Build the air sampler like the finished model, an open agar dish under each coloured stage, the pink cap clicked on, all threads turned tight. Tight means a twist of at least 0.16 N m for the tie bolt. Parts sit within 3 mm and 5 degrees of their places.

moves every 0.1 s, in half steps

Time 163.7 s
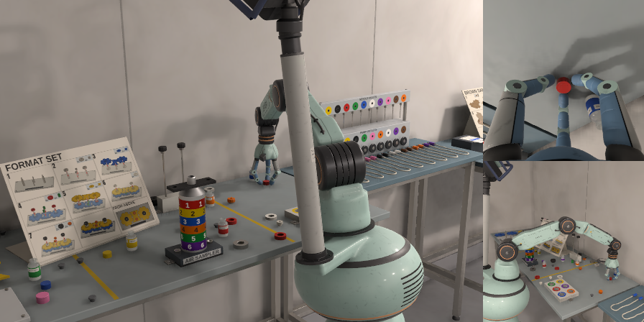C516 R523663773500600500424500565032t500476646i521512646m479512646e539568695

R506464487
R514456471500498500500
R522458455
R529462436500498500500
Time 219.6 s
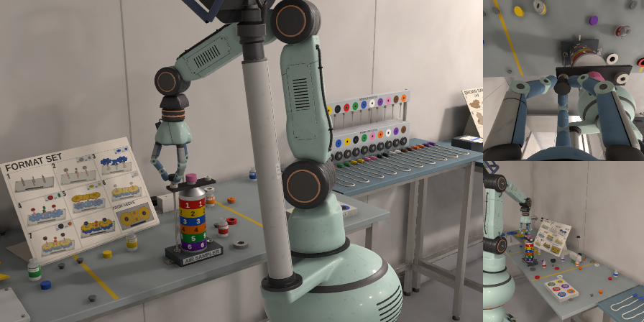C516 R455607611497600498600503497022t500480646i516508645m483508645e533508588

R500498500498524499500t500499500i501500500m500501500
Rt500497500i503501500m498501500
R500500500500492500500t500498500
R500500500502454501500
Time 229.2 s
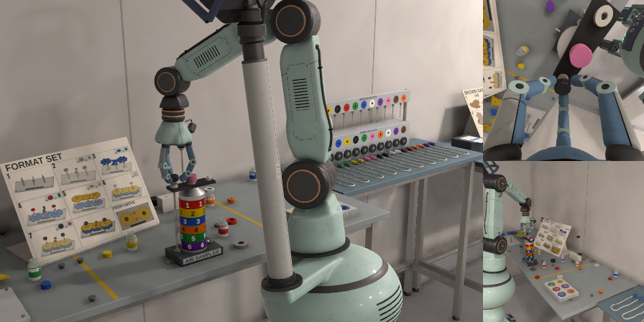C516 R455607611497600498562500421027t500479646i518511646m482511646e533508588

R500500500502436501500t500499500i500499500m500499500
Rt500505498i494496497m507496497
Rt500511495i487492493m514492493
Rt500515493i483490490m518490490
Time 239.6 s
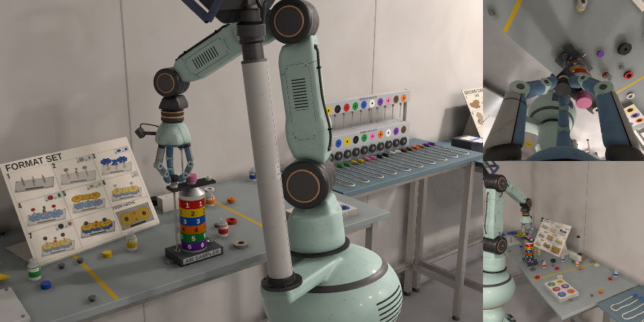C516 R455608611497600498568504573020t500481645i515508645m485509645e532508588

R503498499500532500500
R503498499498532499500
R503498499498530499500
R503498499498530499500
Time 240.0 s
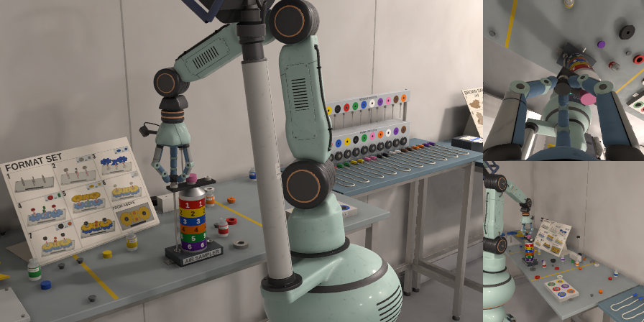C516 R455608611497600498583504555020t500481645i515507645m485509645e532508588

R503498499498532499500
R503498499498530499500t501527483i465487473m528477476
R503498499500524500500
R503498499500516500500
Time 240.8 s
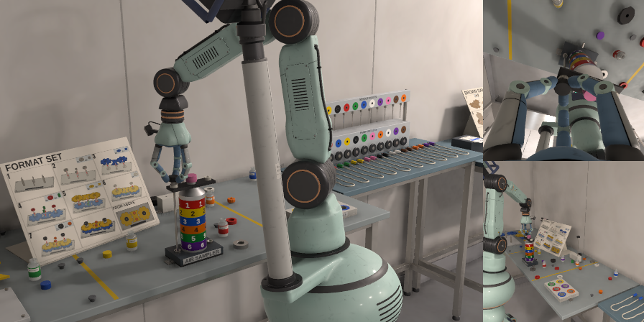C516 R455608611497600498592503539020t500481645i515507644m485509645e532508588

hold
hold
R503500499500512500500
R503500499500522500500
R500500500500516500500
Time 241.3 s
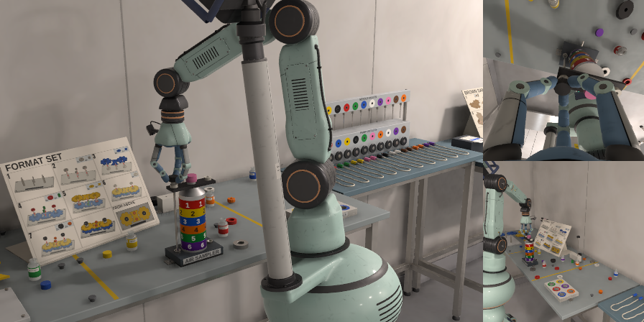C516 R455608611497600498595503531020t500481645i515507644m485509645e532508588

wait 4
Rt501528483i465488474m527475476
R501500498
hold
hold
R500500500500474500500
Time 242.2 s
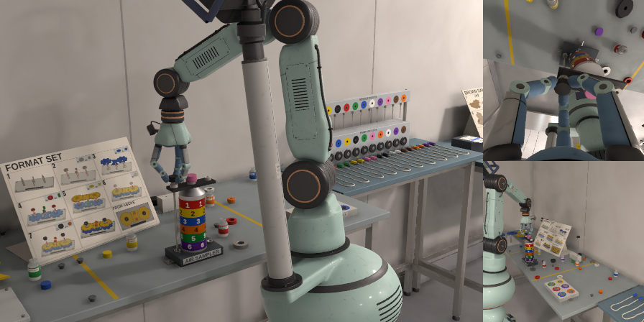C516 R455608611497600498594503533020t500481645i515507644m485509645e532508588

R500500500501450503500t501522488i473488482m523482483
R501500498501464503500t500508497i490496496m508493496
Rt500499500i503498500m502502500
Rt500497500i505499500m500504500
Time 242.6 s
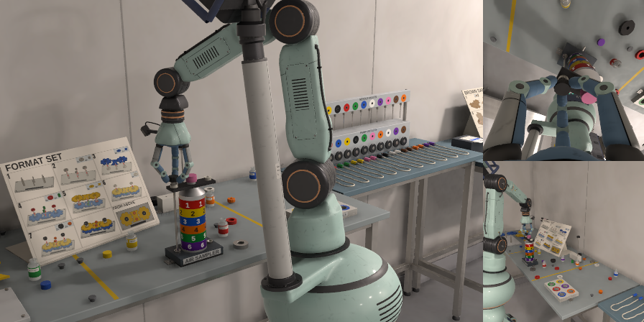C516 R455608611497600498585504552024t500479646i516510645m482508646e532508588

Rt500497500i504499500
hold
Ri501499500
Rt500501500
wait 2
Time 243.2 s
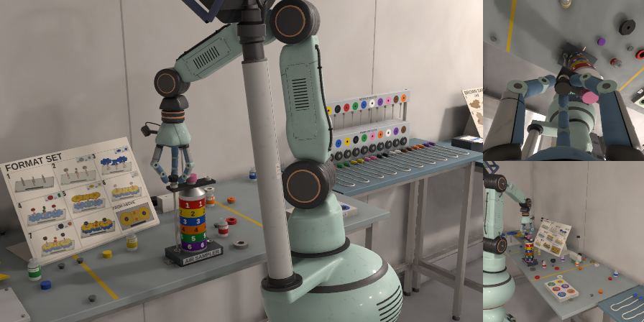C516 R455608611497600498585504552027t500478646i519509645m482511645e532508588

R499480508500504500500t500495500i505503500m494503500
R498460519501508498500t500493501i506504501m493504501
R499458539501510498500i506505501
R496468559500512500500
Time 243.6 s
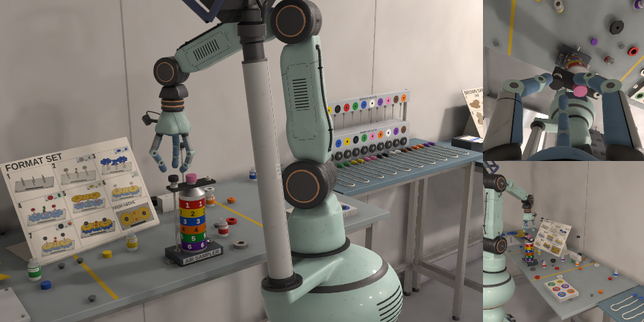C516 R455601617497600499588503547041t500471647i525513646m476514646e533508588

R495482583500512500500i502502501m498501501
R494494600501512498500t500499500
R494500606501510498500
R493502608503510499500
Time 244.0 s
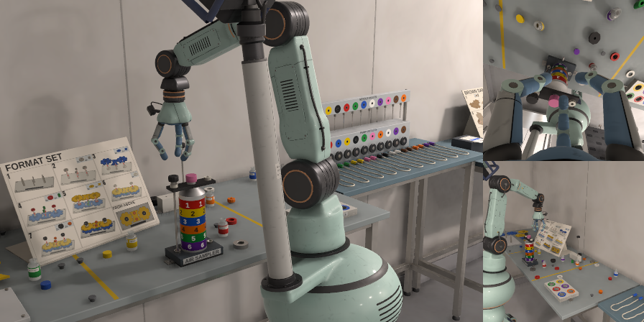C516 R454599638498600498592503539044t500470647i526515647m474515647e525510592

R493502608503512499500
R495502609503512499500
R494502606503510499500
R494500606503510499500
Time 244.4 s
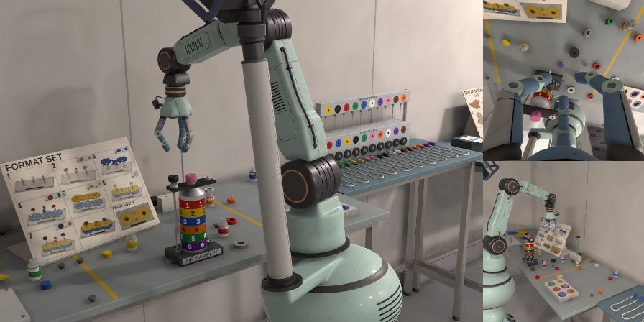C516 R453599662499600499595502531044t500470647i526515647m474515647e515514603

R494500606502512501500
R493502608502512501500
R493502608503510499500
R494502606501510498500
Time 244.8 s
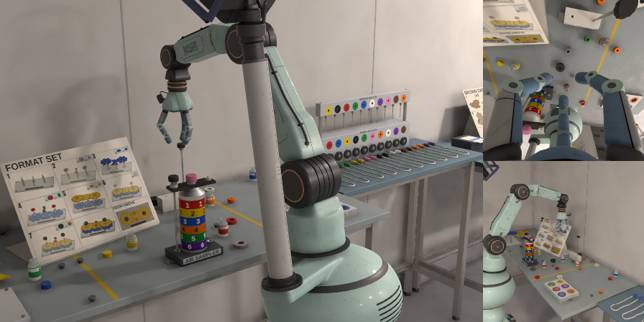C516 R451599685499600499597501523044t500470647i526515647m474515647e507522617

R494500606501512498500
R494500606503512499500
R495502602502510501500
R496502592502510501500
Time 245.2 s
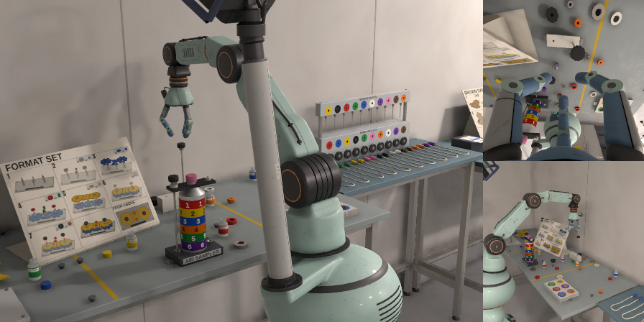C516 R450599708499600499599501515044t500470647i526515647m474515647e500536634

R495500567503510499500
R497500542503510499500
R498500521
R500500511500502500500
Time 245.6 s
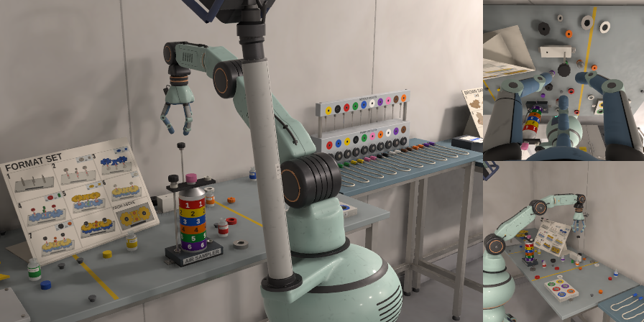C516 R450599716500600500600500509044t500470647i526515647m474515647e497548644

hold
R499500502
hold
hold
hold
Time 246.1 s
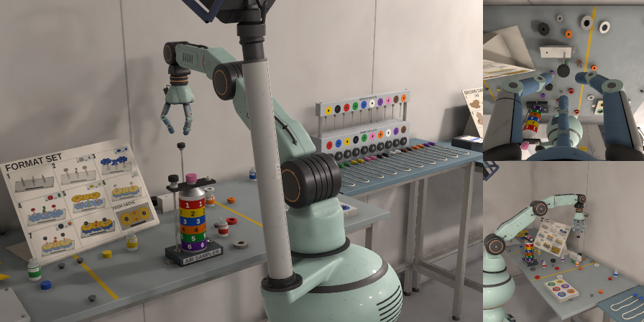C516 R450599717500600500600500509044t500470647i526515647m474515647e496549645

R498514504
R496530505
R496544505
R497550503t500506500i495497500m506497500
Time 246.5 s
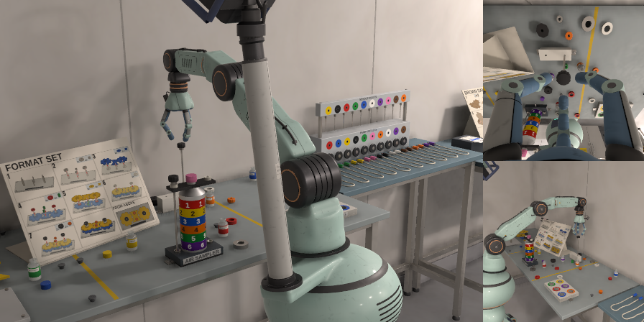C516 R449606718500600500600500509044t500470647i526515647m474515647e496550645

R499542502t500512500i489494500m511494500
R500528500t500512500i489494500m511493500
R500514500t500503499i496498498m504497498
R500504500t500507497i490495495m510494495
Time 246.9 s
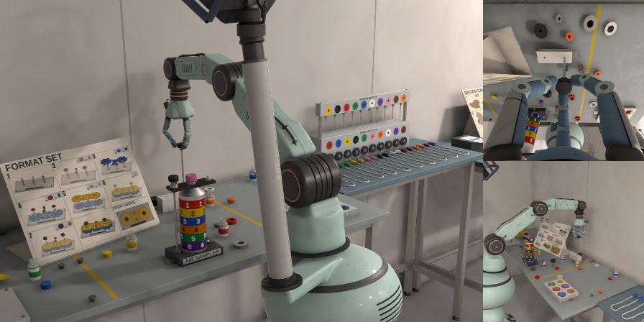C516 R449611718500600500600500509025t500480647i518510646m482510647e496550645

Rt500512494i484491491m517491491
Rt500515493i481490490m519490489
hold
hold
Rt500513494i482490490m518491490
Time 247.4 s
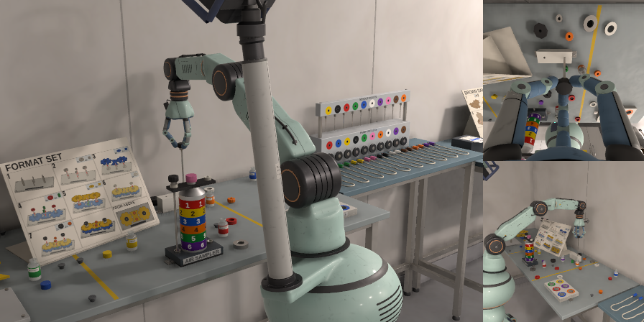C516 R449612718500600500600500509022t500482646i517510646m484509646e496549645

hold
hold
R500474500
R500446500
R502424496
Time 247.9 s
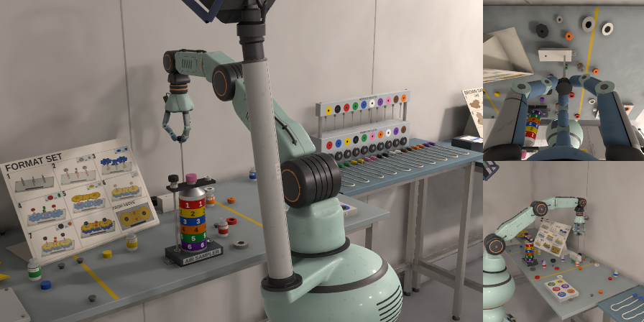C516 R449604718500600500600500509022t500482646i517510646m484509646e496550645

R504412486
R508418466
R514434443
R519446419
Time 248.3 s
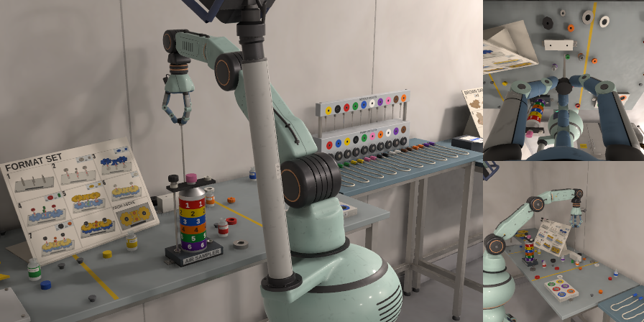C516 R451588709500600500600500509022t500482646i517510646m484509646e498542640

R523452405
R525454402
R526454400
R525456402
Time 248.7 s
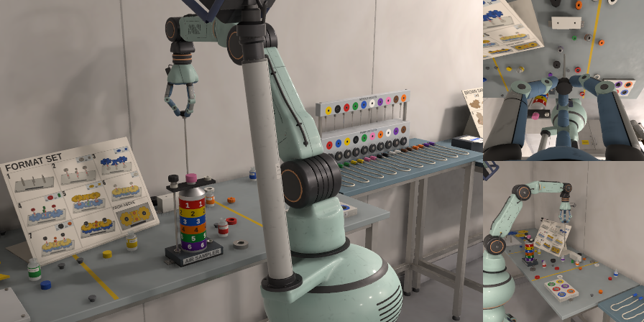C516 R457578687500600501600500509022t500482646i517510646m484509646e508523620

R525454402m519492490
R523454401
R523454401
R523456401
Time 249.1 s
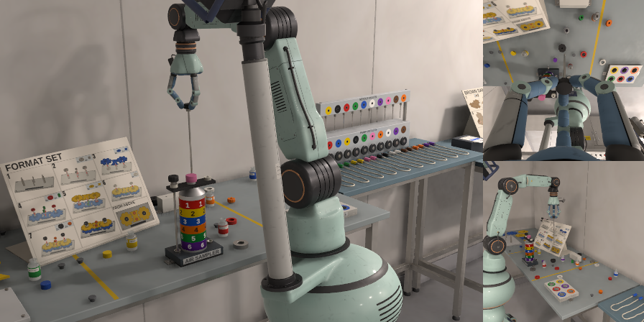C516 R462568665500600501600500509022t500482646i517509646m484509646e519513602

R523454401
R525454402
R526454400
R524454399
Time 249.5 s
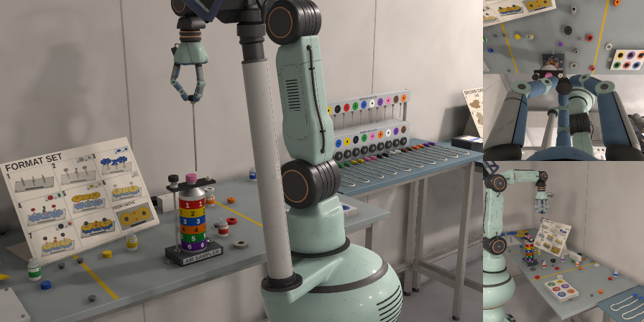C516 R468559643500600501600500509022t500482646i517509646m484509646e531508588

R522456403
R520466413
R517478429
R512496453
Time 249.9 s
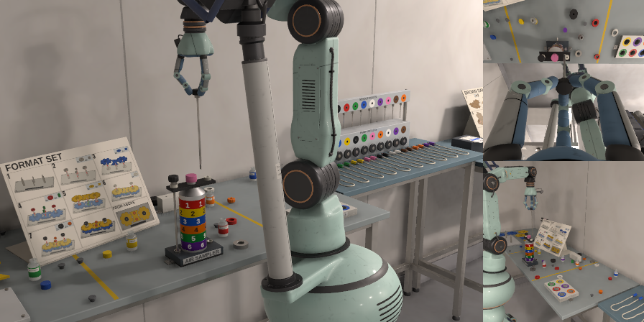C516 R472553626499600501600500509022t500482646i517509646m484509646e543508581

R505510474
R501512487
R500506496
hold
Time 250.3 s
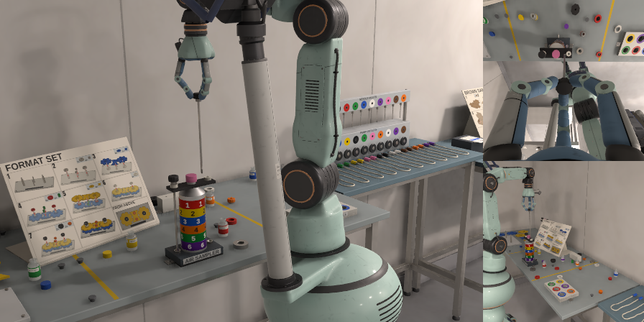C516 R472555623500600500600500509022t500482646i517509646m484509646e546508580

R498500499
hold
hold
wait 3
R508502506
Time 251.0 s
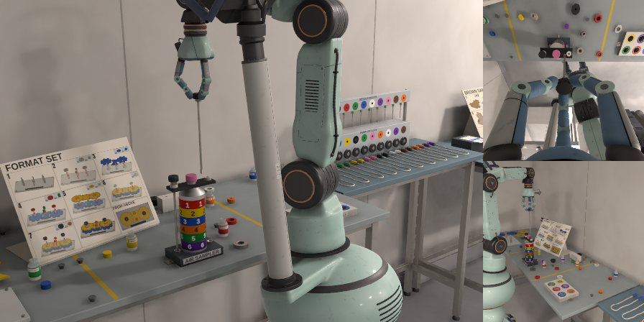C516 R472555623500600500600500509022t500482646i517509646m484509646e546508580

R517504512
R519504512
R515504511
R508506506
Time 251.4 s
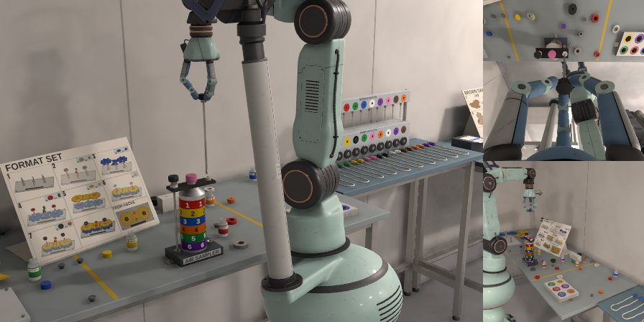C516 R476556626500600500600500509022t500482646i517509646m484509646e547508578

R502510501
R500510500
R500508500
R500508500
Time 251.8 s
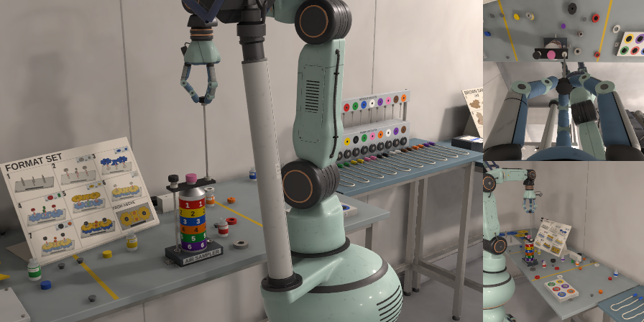C516 R476558626500600500600500509022t500482646i517509646m484509646e547508578

R500508500
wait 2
R500500500
Rm519493490
hold
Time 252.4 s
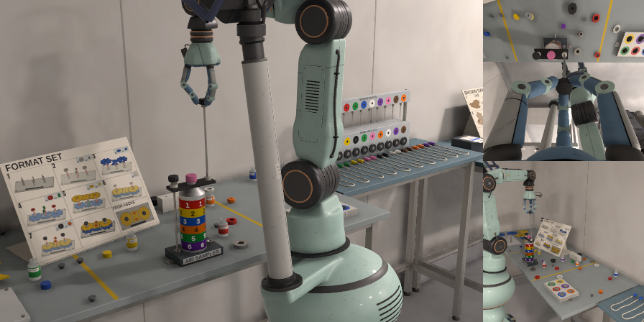C516 R476559626500600500600500509022t500482646i517509646m484510646e547508578

hold
R503504499
R504512500501500503500
R503522499
